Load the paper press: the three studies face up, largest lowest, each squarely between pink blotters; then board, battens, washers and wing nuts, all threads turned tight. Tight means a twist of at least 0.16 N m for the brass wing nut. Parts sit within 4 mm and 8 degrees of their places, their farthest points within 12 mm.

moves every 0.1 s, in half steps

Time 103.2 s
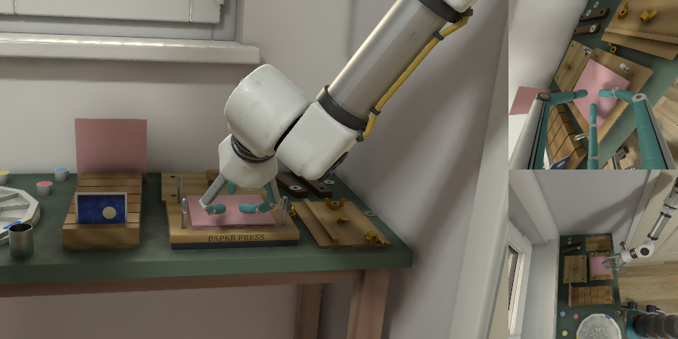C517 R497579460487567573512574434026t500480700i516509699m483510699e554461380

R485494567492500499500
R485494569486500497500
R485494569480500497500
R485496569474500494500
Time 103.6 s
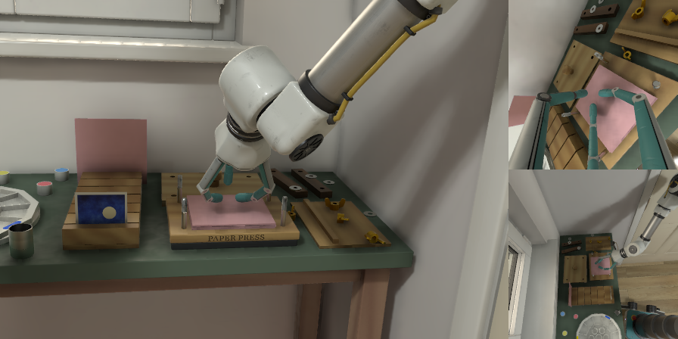C517 R495579473488573567513568428026t500480700i516509699m483510699e553462385

R483496569472500494500e487492565
R483496569470500494500e484486575
R485496567470500494500e480486579
R485500561470500496500e479490573
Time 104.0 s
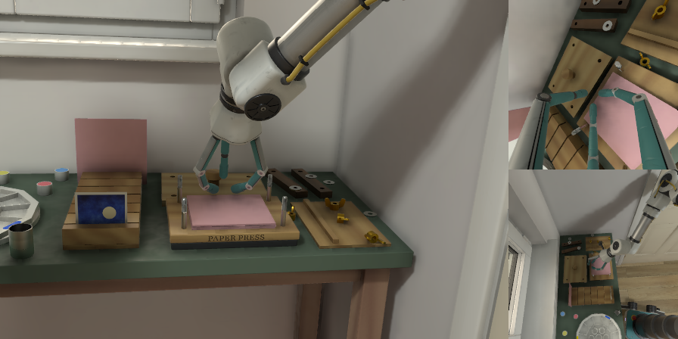C517 R492580485490584553515554417026t500480700i516509699m483510699e551461397

R489504541478500496500
R492510522486500497500
R498514506
R498514500
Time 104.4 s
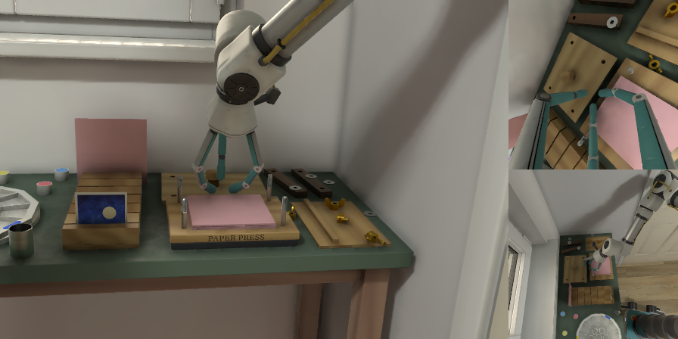C517 R491582489491588546516547413026t500480700i516509699m483510699e548460405

R500510498
R498506498
R498502496
R498500494
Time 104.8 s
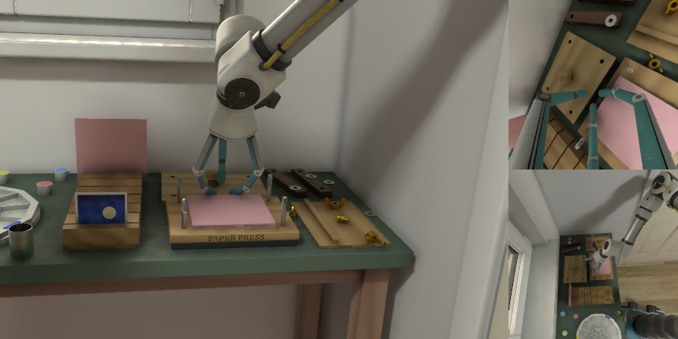C517 R491584489491588546516547413025t500480700i516509699m484509699e547461406

R499500492
R499498490
R499498490
Ri501501501
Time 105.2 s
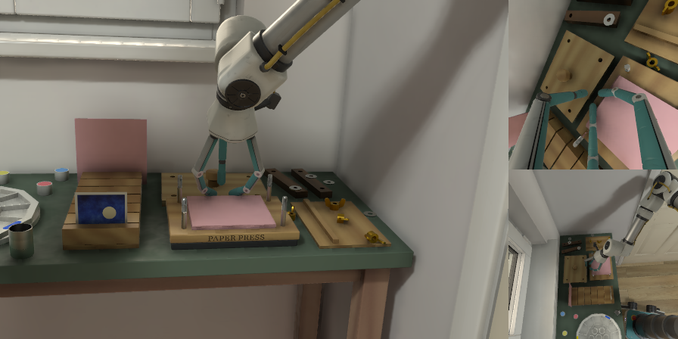C517 R492584487491588546516547413025t500480700i516509699m484509699e548461405

R498490496m499502501
R498482500i501502501
R498472506i500501500m500501500
R497466510
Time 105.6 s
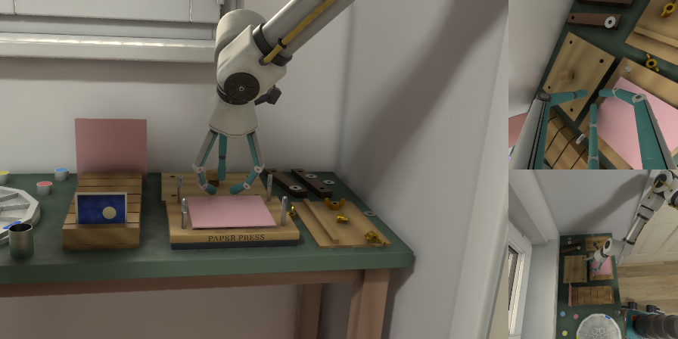C517 R491581488491588546516547413027t500480700i517510700m483510700e548460404

R497468510m500499500
R495474510
hold
hold
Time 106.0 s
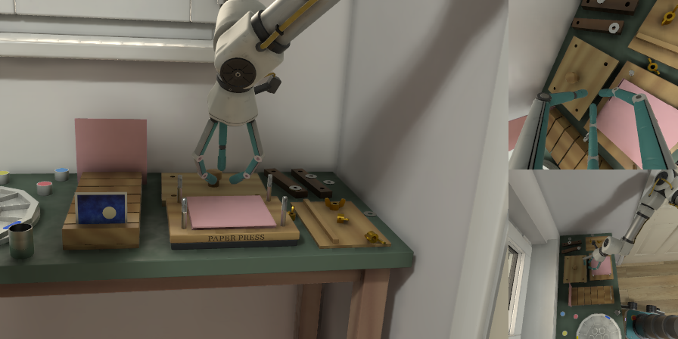C517 R491577489491588546516547413026t500480700i517510700m483510700e549458405

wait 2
R499496492
R501498482
R504498466
R506498452
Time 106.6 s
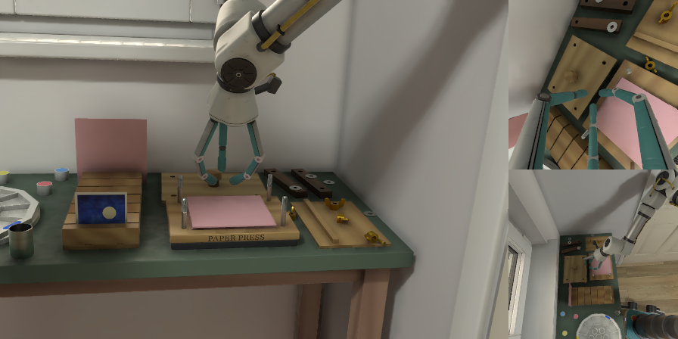C517 R491577487491588546516547413026t500480700i517510700m483510700e549458403

R508496442e518502445
R509498436
R511498433
R511498433
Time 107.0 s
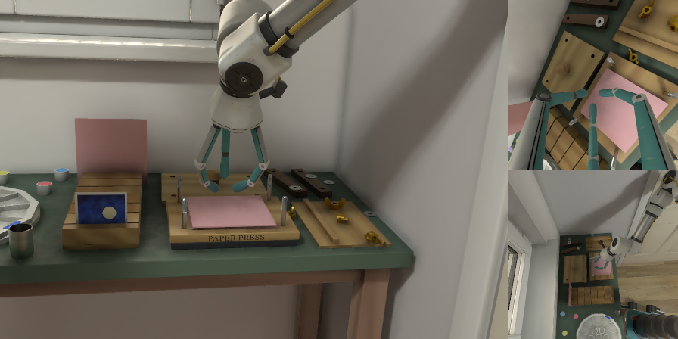C517 R493577477491588546516547413026t500480700i517510700m483510700e552458394

R511500433
R509502432
R509504432
R509506434
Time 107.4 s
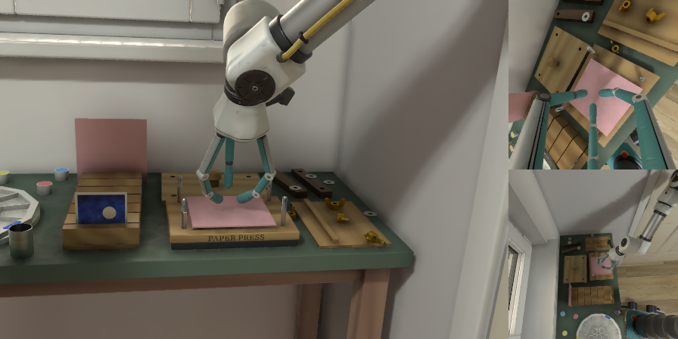C517 R495578467491588546516547413026t500480700i517510700m483510700e554457386

R509506434
R509506434
R507508438
R506510444
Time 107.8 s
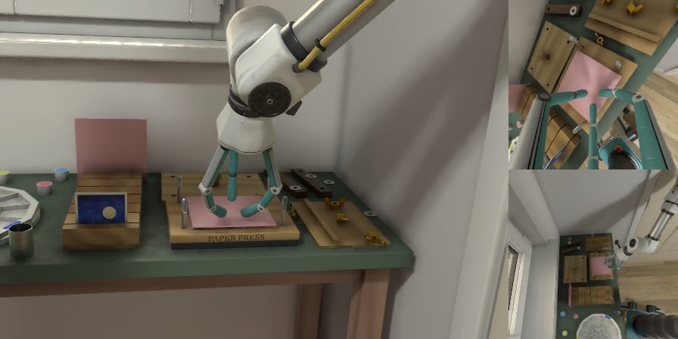C517 R498579454491588546516547413026t500480700i517510700m483510700e555455379

R505512462
R501514480
R501514492
R498514498
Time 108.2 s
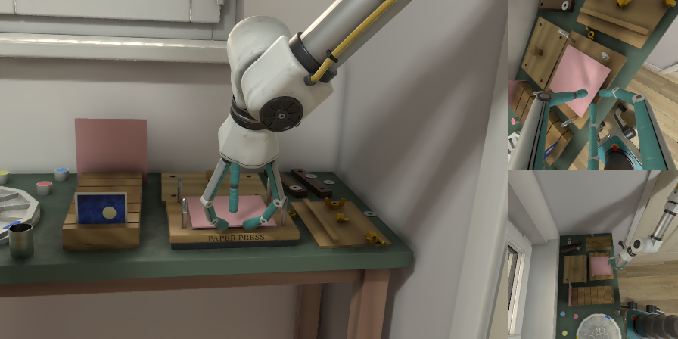C517 R498582450491588546516547413026t500480700i517510700m483510700e556455378

R498510500
R498506500
R496502502
R496500504m500501500
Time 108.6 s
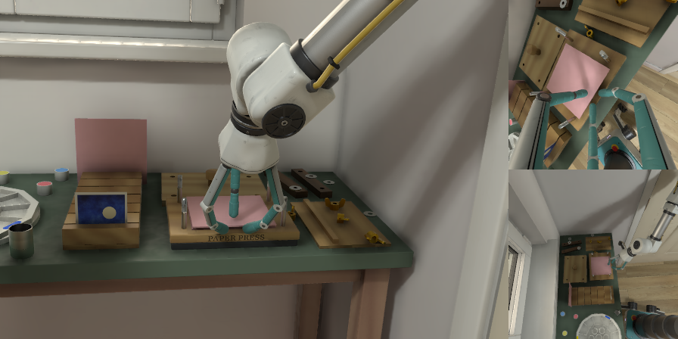C517 R498584450491588546516547413025t500480700i517509699m483509700e555456378

R495500508
R497500510
R497500508
R498498506m499502500
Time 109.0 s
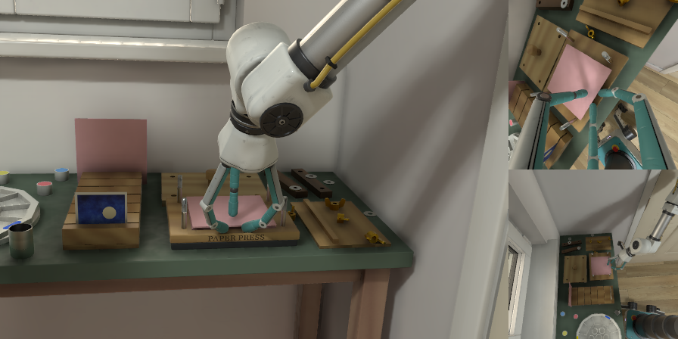C517 R498584451491588546516547413025t500480700i516509699m484509699e555456379

R498490502
R498482498
R499472492
R499466488m500499500
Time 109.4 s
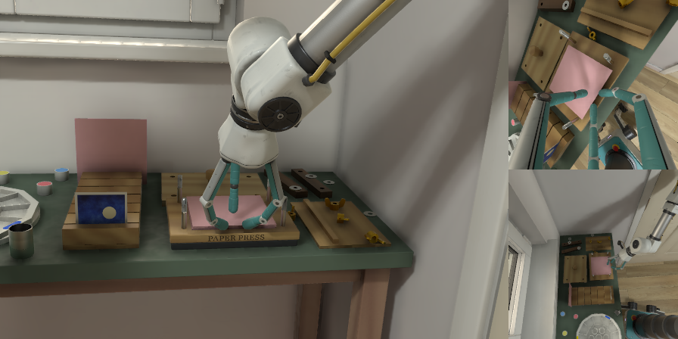C517 R498582451491588546516547413026t500480700i517510699m483511699e556455378

R501470488
R501476488
R499486492
hold
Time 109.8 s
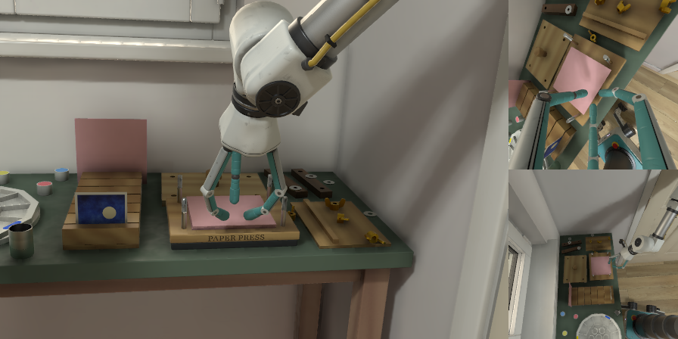C517 R498577449491588546516547413026t500480700i517510699m483510699e556452374

hold
hold
R498486498498512504500t500501500i499499500m501500500
R498472500497526510500t500504499i495497499m505497499
R498450506494550522500t500501500i499499500m501500500
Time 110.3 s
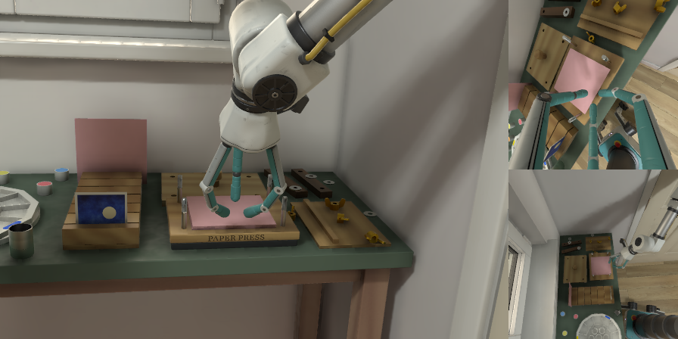C517 R499576449492588546510547412023t500482699i515509699m484509699e556451373

R497438514494572530500
R498442530491590537500m498501501
R495458546489598539500
R494472558487602541500
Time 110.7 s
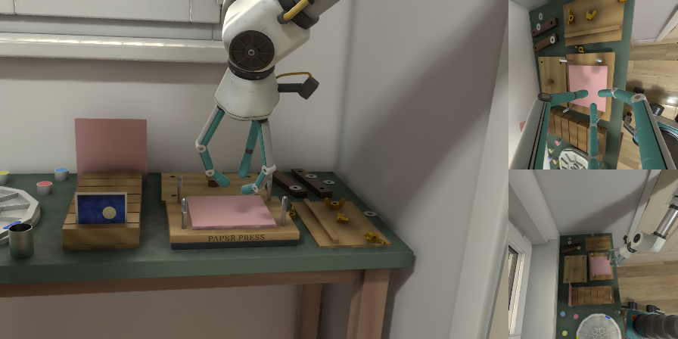C517 R499567453496589545459539418023t500482699i515509699m484509700e557450372

R489476561487604541500
R482472557487606541500e494512554
R472468548487606539500
R463462541485606537500
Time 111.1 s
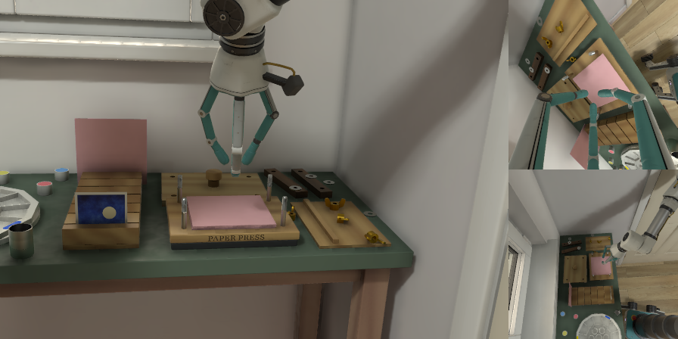C517 R497564462499592539415520451023t500482699i515509699m484509700e556452382

R453462533483606535500
R439464518482606531500
R426470503482606529500
R409482483480606525500
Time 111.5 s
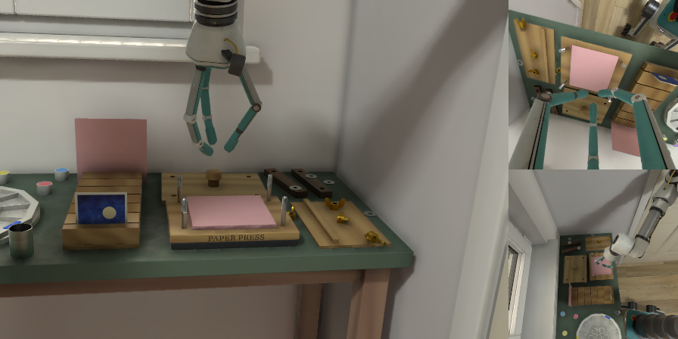C517 R488557467502596528402497518023t500482699i515509699m484509700e553456394

R396492468480606523500e463534588
R383504451479606518500e455542593
R374510441479606516500
R370516434477604514500
